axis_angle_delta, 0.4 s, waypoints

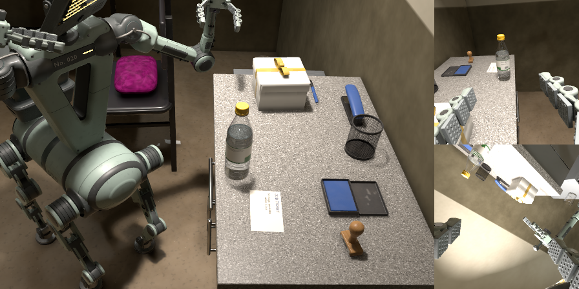R 349 -146 1181, 44 83 -35, -89 33 -32, 116. L 392 328 1085, 73 -65 -19, -63 -76 15, 90. Camera 1228 -581 1704, -51 56 -66, 72 69 4

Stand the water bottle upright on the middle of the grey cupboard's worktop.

right position: 0.0 0.0 0.0; rotation: 0.49 0.29 0.82 0.1
left position: 12.4 -10.4 2.2; rotation: 0.00 0.44 -0.90 13.7; gripper: 6.0
